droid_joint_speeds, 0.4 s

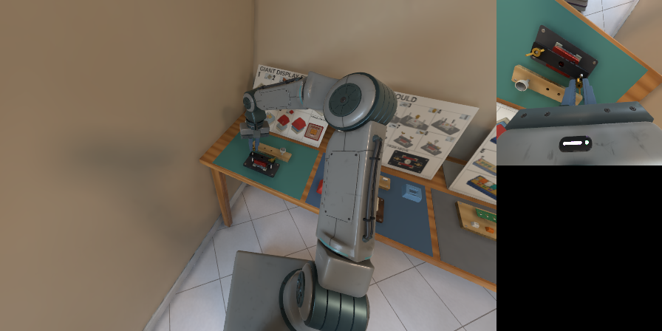R joints 7 41 43 90 -30 61 29, 571 210 83, -1 1 -100, -27 96 1, 13. Torso joints 449. Base. Camera 0 160 635, 64 8 -76, 13 -99 0

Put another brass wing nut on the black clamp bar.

[0.00, -0.03, -0.01, 0.12, -0.02, -0.11, 0.04, 1.00, 0.000, 0.000, 0.000, 0.000]
